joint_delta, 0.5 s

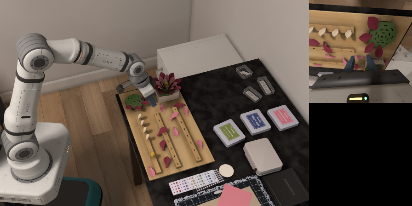R joints -32 17 110 -7 37 6, 516 269 72, 26 8 -96, -52 85 -8, 36. Torso joints 290. Base. Camera 642 -741 1258, -7 64 -76, 100 9 -2

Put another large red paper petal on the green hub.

R640596337560738160500 B500500500
